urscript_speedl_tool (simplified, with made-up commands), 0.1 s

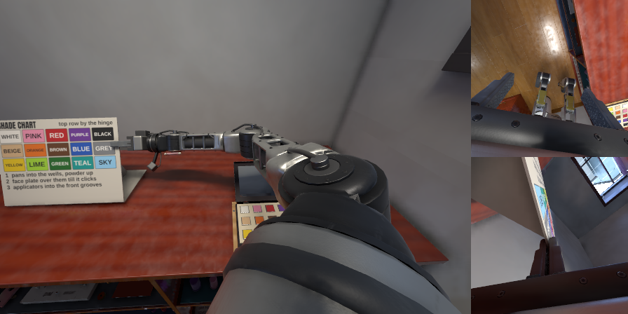R -420 276 481, -100 1 -3, 2 -51 -86, 3. L -421 97 -15, 0 100 0, 50 0 87, 110. Base. Head -60 34. Camera 468, 0 57 82, 100 0 0

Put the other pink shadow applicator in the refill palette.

right: speedl(in_tool([0.026, -0.012, 0.011, 0.00, 0.00, 0.00]), a=5)
right: rq_move(254)
left: speedl(in_tool([0.000, 0.000, 0.000, 0.00, 0.00, 0.00]), a=5)
left: rq_move(0)
set_base([0.000, 0.000, 0.00])
set_head([0.00, 0.00])
